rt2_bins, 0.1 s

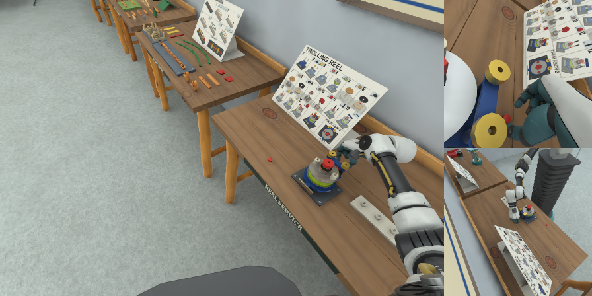R 475 -564 895, 0 0 -100, 100 0 0, 16, tips 15 25 125, 16 68 125, 6 43 74, -10 40 66, -21 40 59. Base. Camera 67 -20 1554, 64 -11 -76, -18 -98 0

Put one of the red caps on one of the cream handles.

0 128 128 121 128 128 128 213 128 128 128 128 128 128 128 128 128 128 128 128 128 128 128 128 128 128
